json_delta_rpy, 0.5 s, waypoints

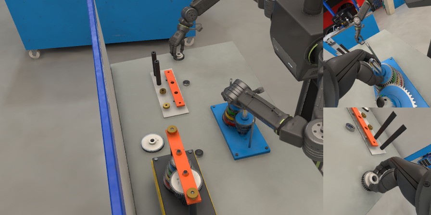R 448 -424 23, 1 0 -100, 86 50 0, 28, tips 12 18 105, 20 63 106, 5 55 105, -9 34 55, -18 33 50. L 341 90 120, -26 -8 -96, -5 100 -6, 25, tips 10 -20 104, 20 -58 106, 4 -57 105, -8 -36 47, -18 -35 43. Base. Camera 757 980 1047, -10 -71 -70, -97 21 -8

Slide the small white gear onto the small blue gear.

{"right": {"position": {"x": -1.0, "y": 0.1, "z": -0.2}, "rotation": {"roll": -0.1, "pitch": 0.3, "yaw": 0.1}, "grip": 0.16, "thumb": {"thumb_x": 0.9, "thumb_y": 8.8, "thumb_z": -1.4}, "index": {"index_x": -1.1, "index_y": -7.8, "index_z": -1.2}, "middle": {"middle_x": 0.0, "middle_y": -1.3, "middle_z": -1.3}, "ring": {"ring_x": 0.0, "ring_y": 0.0, "ring_z": -3.0}, "little": {"little_x": -0.2, "little_y": 1.0, "little_z": -3.4}}, "left": {"position": {"x": 61.5, "y": 2.0, "z": 30.7}, "rotation": {"roll": 0.0, "pitch": 0.0, "yaw": 1.0}, "grip": 0.49, "thumb": {"thumb_x": 1.2, "thumb_y": 7.2, "thumb_z": 0.0}, "index": {"index_x": 0.0, "index_y": -7.7, "index_z": 0.0}, "middle": {"middle_x": 0.5, "middle_y": -9.0, "middle_z": 0.0}, "ring": {"ring_x": 0.0, "ring_y": 1.5, "ring_z": 4.6}, "little": {"little_x": -0.1, "little_y": 1.9, "little_z": 4.4}}}
